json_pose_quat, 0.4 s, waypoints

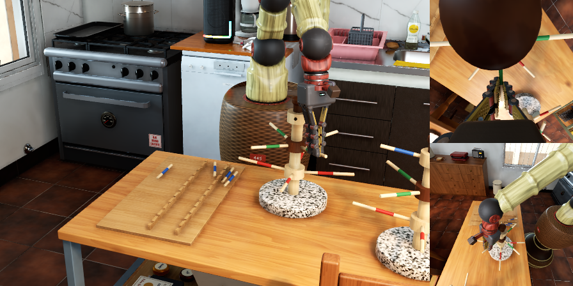R 691 235 215, 11 9 -99, -62 78 0, 8. Base. Camera 2093 286 795, -90 -21 -38, -23 97 0
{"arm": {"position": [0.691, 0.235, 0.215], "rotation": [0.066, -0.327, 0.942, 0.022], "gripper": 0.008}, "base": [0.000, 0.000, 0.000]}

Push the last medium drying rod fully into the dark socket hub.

{"arm": {"position": [0.689, 0.234, 0.214], "gripper": 0.020}}
